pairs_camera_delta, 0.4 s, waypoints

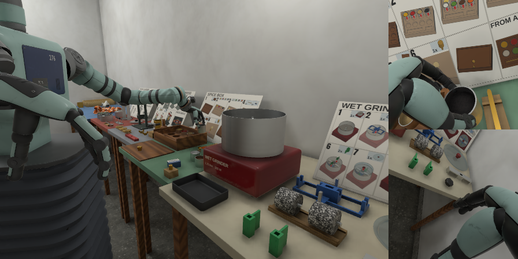R -157 48 247, 2 97 25, 99 -4 10, 81, tips 13 -10 103, 18 89 104, 3 90 105. L 36 -23 1073, 35 94 4, -51 22 -83, 25, tips 13 -13 104, 13 -63 105, 6 -38 52. Base. Camera 364, -2 -97 -24

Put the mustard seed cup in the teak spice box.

R: rotation rx=+0.0 ry=+0.0 rz=-0.1 | L: position x=-24 y=-13 z=+75 rotation rx=-0.2 ry=-23.8 rz=-5.6 grip=-15 thumb thumb_x=+2 thumb_y=-20 thumb_z=-4 index index_x=+2 index_y=+20 index_z=-5 middle middle_x=+0 middle_y=+0 middle_z=+0 | base forward=+0 left=+0 turn_left=+0.0
